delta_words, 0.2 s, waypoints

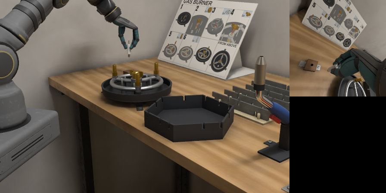R -65 279 1382, 0 100 1, 99 0 12, 8, tips 13 27 104, 18 49 106, 4 46 105. Base. Camera 1255, -1 33 94, 100 2 0

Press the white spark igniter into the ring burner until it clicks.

R left 4 up 26 near 68 cw 6 close 8t501511497i499493497m500497498 B500500500
